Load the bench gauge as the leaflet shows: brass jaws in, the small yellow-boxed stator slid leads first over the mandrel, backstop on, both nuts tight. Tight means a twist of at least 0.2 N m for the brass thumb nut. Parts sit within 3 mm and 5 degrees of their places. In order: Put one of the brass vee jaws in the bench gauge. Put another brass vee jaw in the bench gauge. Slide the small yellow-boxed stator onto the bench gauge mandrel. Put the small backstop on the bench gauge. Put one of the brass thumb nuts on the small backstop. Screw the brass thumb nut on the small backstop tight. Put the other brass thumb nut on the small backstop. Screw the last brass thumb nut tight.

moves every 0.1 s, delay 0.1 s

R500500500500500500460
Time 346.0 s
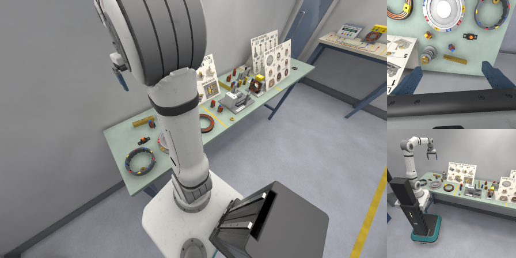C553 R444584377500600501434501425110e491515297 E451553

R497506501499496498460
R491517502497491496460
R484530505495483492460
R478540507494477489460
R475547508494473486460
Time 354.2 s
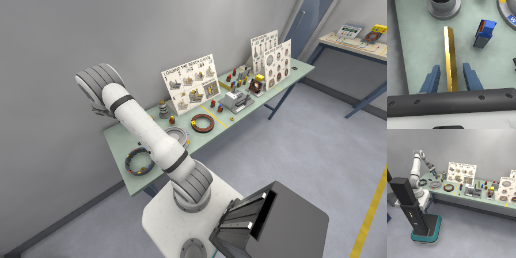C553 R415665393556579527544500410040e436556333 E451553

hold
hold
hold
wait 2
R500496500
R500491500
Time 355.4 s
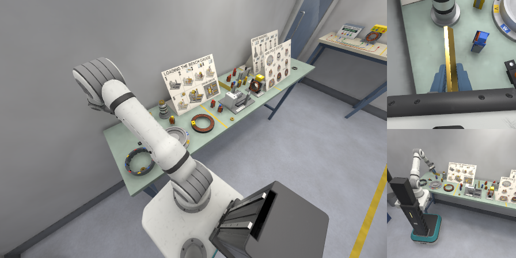C553 R415656393555579527544500410018e439552331 E451553

R500487500
R500495500
hold
hold
R499483495500503500500
R498467491500506500500
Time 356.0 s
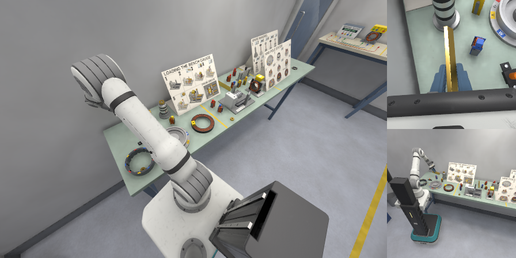C553 R415652393555579527544500410018e441549330 E451553

R496449486499509502500
R495442481498511503500
R493437475498515504500
R492440469498519505500
R490449462497523507500
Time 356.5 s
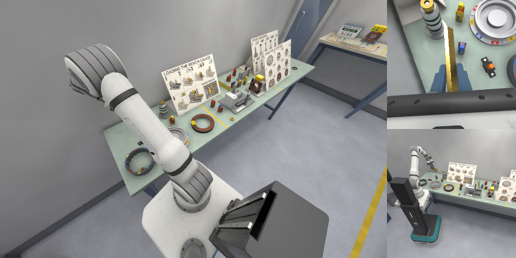C553 R413629386555582515528499404018e447540324 E451553

R488462456497526509500
R485479449497530510500
R482493444498533511500
R481503441499536512500
R479505441500538513500
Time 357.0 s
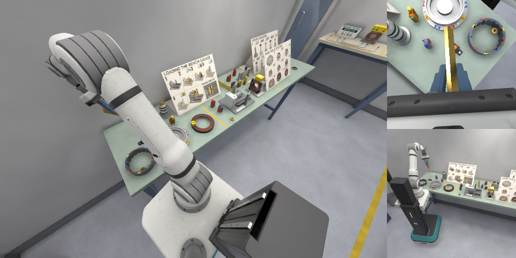C553 R406614364541590488482495402018e453533317 E451553

R480502441501539512500
R480496444502538511500
R483489452502533509500
R487486463502526508500
R493489479501515504500
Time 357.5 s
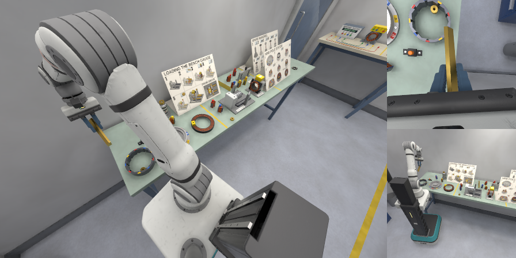C553 R396615336509596475429489431018e464523305 E451553

R498494492
R500498499500501500500
R500498500
hold
B499500502
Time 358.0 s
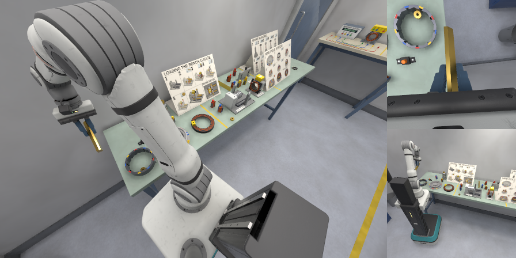C553 R394613331502597476421487441018e468521301 E451553

R500498500499500500500 B498500506
B495500514
B492500524
B489500534
B486501543
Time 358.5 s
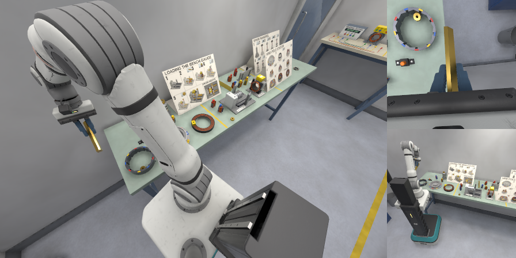C553 R394613331502597475421486441018e468521301 E451553

R499498499 B483501554
B480501565
B478502574
B476502585
B474502595
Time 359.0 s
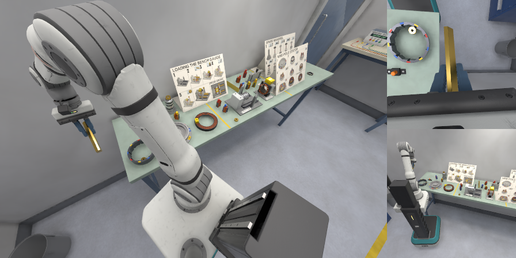C553 R394613331502597476421486441018e468521301 E451553

R501498499 B472502607
B470502616
R501498498 B470502627
B469502636
B468502643
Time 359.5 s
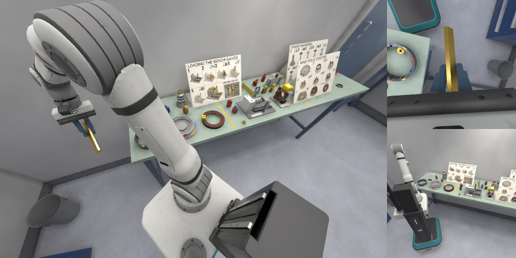C553 R394613330501597476421486441018e468521301 E451553

R502497500500499501500 B467502649
R500497500 B468503650
R499498500 B467502655
R501497499499500500500 B468502661
B467502661
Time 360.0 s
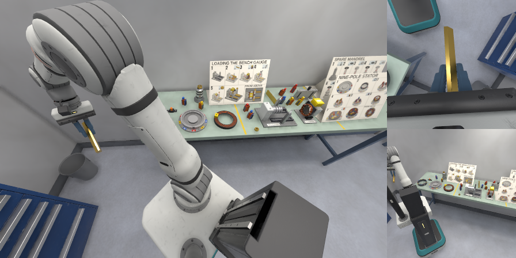C553 R393613330501597476421486440018e468521301 E451553

B467502660
B468503660
B468504656
B467503654
B468504650
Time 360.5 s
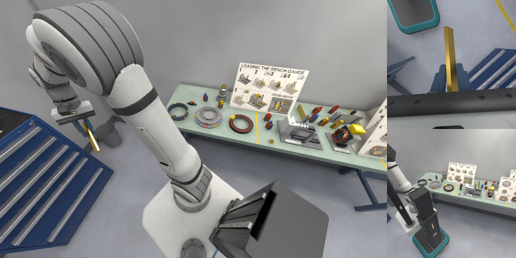C553 R394613330501597475421486440018e468521301 E451553

B469506644
B470506642
B471505637
R504496501 B474509625
B477510614
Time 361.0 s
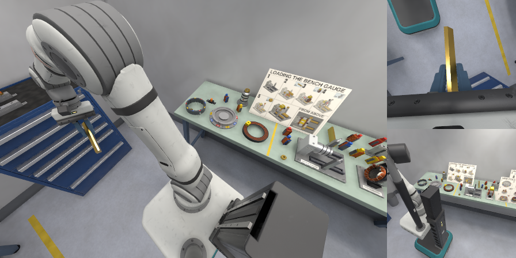C553 R393612330501597475421486440018e467521301 E451553

B477508606
R504496501 B479510596
B481512583
R498500501 B483512578
B486513569
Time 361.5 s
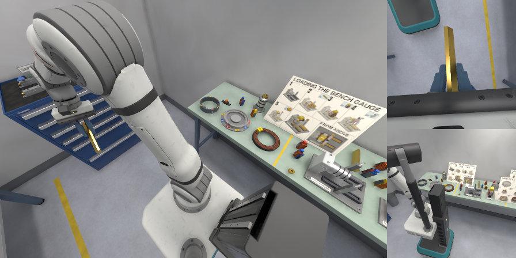C553 R394613330501597475421486440018e468521301 E451553

R502497501500501500500 B491515555
B495515542
hold
R502497501 B497516519
B494516511
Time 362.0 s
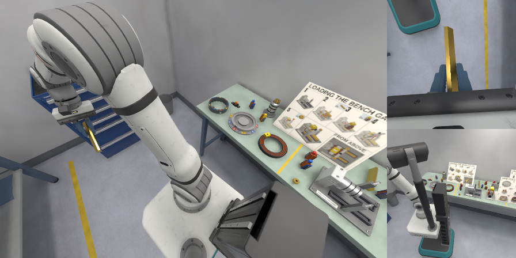C553 R394613331501597475421486441018e468521301 E451553

R502497501 B490516510
B486516510
B482516512
B478515515
B474514517
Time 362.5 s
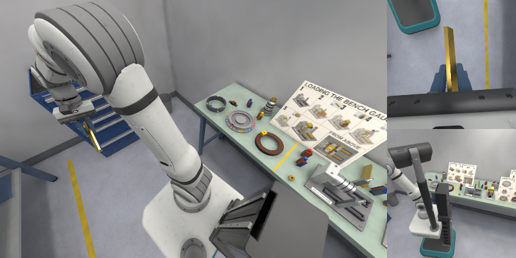C553 R394613331501597475421486441018e468521300 E451553

B470513518
B466513519
B463512519
B459512519
B455511519
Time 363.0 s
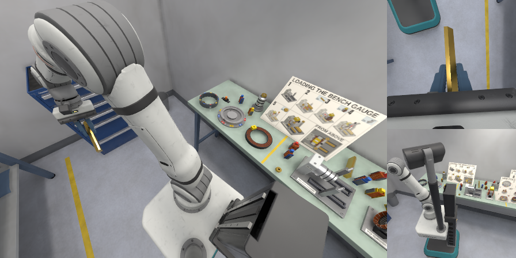C553 R394613331501597475421486441018e468521301 E451553

R500498499 B452510520
B449509520
B446509520
B444508520
B442507521
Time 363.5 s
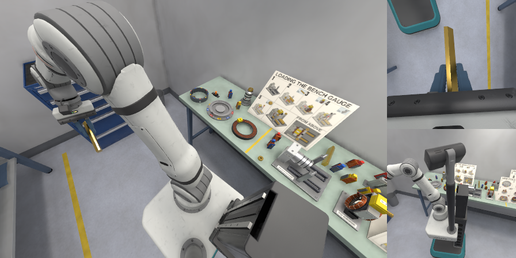C553 R394613331501597475421486441018e468521301 E451553

R501497500 B439506521
B437505521
B436504521
B435503521
B433502522
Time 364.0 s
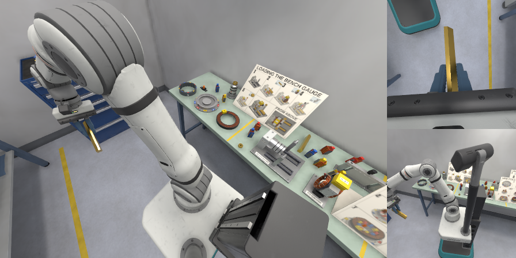C553 R394613331501597475421486441018e468521301 E451553

B433501522
B433500522
B432499521
B432498520
B433498519
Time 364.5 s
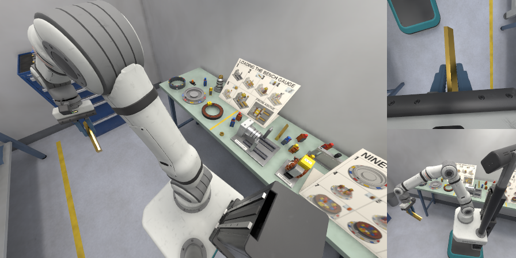C553 R394613331501597475421486441018e468521300 E451553

B434498517
B435497515
B437497514
B438497513
R500498501 B440497511
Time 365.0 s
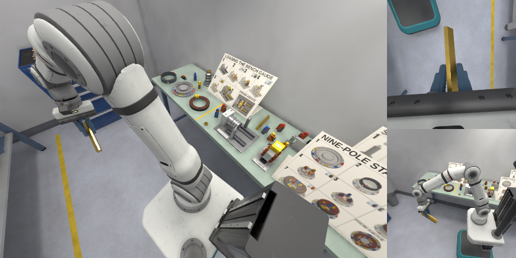C553 R394613331501597475421486441018e468521301 E451553

B442497509
B445497507
B448497506
B451497504
B454498502
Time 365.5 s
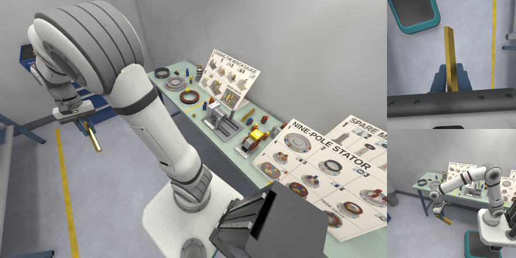C553 R394613331501597475421486441018e468521301 E451553

B457498501
B461498500
B465498499
B469498498
B473499497
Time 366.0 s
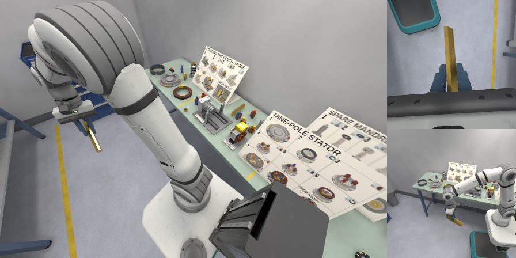C553 R394613331501597475421486441018e468521301 E451553

B477499497
B481499497
B486499497
B491499497
B495499497
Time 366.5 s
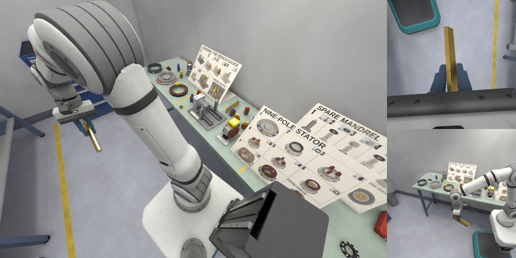C553 R394613331501597475421486441018e468521301 E451553

B498499495
B500499490
B500499482
B500499473
R502498500 B500498464
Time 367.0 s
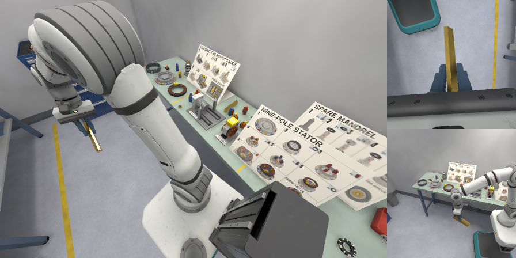C553 R394613331501597475421486441018e468521301 E451553

R501498501 B501498454
B500497443
R501497501 B500497435
B499496425
B499495417
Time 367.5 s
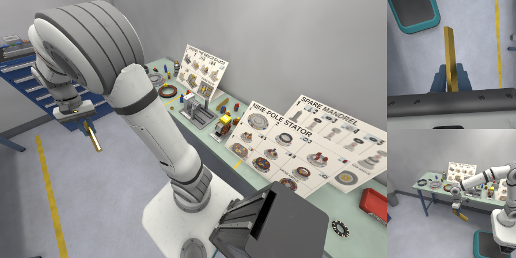C553 R394613331501597475421486441018e468521301 E451553

B499494409
B500492401
R501498502 B500491395
B499490388
R501498500500501500500 B499488383
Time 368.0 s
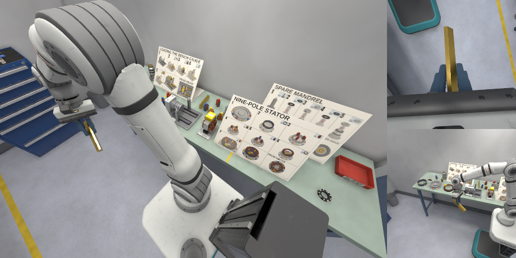C553 R394613331501597475421486441018e468521301 E451553

B500485380
B500484375
B501481370
R501497500 B503478374
B503477375
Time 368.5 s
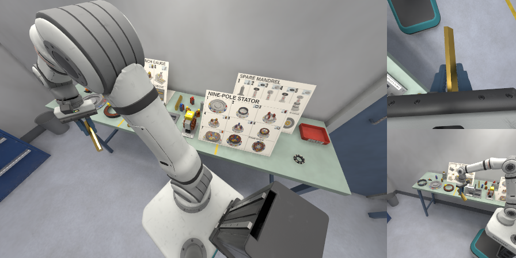C553 R394613332501597476420486441018e468521302 E451553

B503476370
B507472385
B505473395
B502474395
B505467410
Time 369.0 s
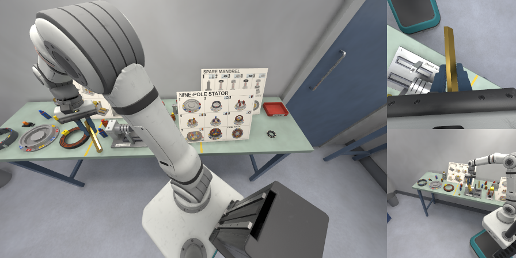C553 R395613332501597475420486441018e468521300 E451553

B503466419
R500498498 B500467413
B502462423
B502459435
B499460435
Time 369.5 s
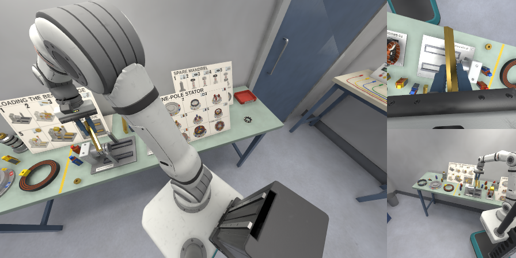C553 R394613332501597476420486441018e468521301 E451553

B500457441
B500455454
R500499501 B498455461
R500497496500499500500 B498453468
B498452475
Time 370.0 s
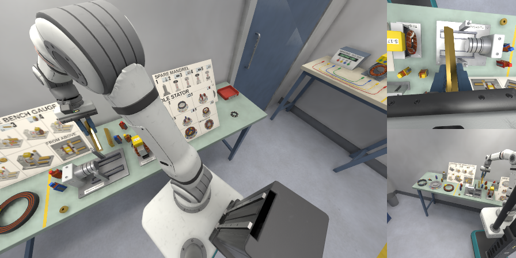C553 R395613332501597475420486441018e468521301 E451553

B498451484
R500498498
hold
hold
hold
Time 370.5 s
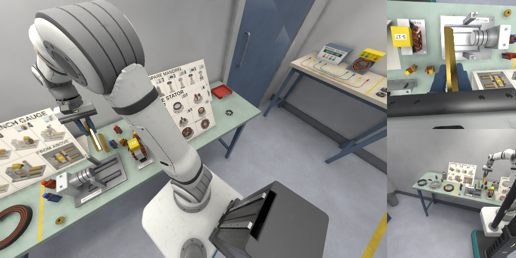C553 R394613331501597475421486441018e468521301 E451553

R500497499
hold
hold
hold
hold
B500500500 E506500
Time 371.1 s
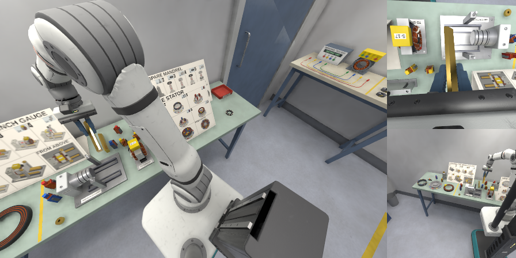C553 R394613331501597475421486441018e468521301 E451553

E527498
E559496
R501498502 E595494
R504496502500501500500 E623493
R503498503 E640492
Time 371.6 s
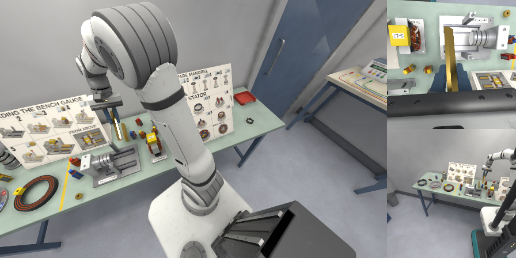C552 R421613354495597476409486461018e485521307 E464552

E641492
E626493
R500497499 E597494
E559496
hold
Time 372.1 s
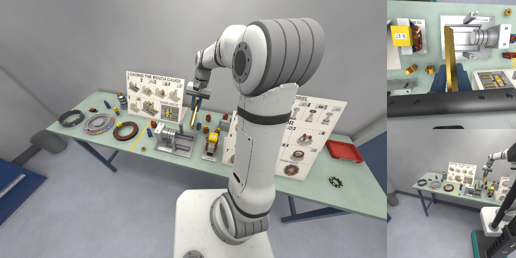C550 R511614377482597484404486524018e534522300 E501550

hold
R500497499
hold
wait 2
R495501495497509501500
R491505490494519502500
